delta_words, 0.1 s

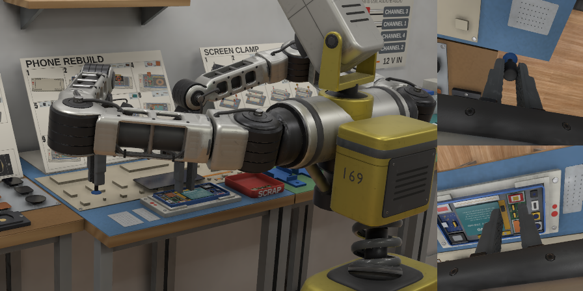R -45 553 1536, -1 100 0, -76 -1 -65, 21. L -226 508 1433, 0 100 0, 60 0 -80, 16. Base. Camera 602, 2 28 96, 100 -6 0

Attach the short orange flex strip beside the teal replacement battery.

R right 12 up 4 away 31 ccw 14 tipleft 2 close 8 L right 0 close 16 B500500500
